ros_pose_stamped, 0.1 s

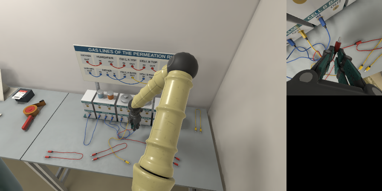R 657 -385 986, 0 0 -100, -96 -29 0, 13. Camera -8 -194 1945, 69 -25 -68, -32 -95 3
pose: {position: {x: 0.6573, y: -0.3845, z: 0.9859}, orientation: {x: 0.804, y: -0.595, z: 0.001, w: 0.000}}
gripper: {position: 0.0134}

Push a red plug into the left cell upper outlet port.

pose: {position: {x: 0.6752, y: -0.3623, z: 1.0045}, orientation: {x: 0.885, y: -0.466, z: 0.000, w: 0.000}}
gripper: {position: 0.0000}
